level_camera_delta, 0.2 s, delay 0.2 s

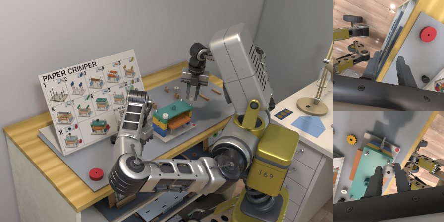R 198 851 1376, 0 100 -1, 99 0 -14, 23. L -22 847 981, 0 100 0, -83 0 56, 33. Base. Camera 1016, 6 56 82, 99 -10 0

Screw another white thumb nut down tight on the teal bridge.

R500516500500500500477 B500500500
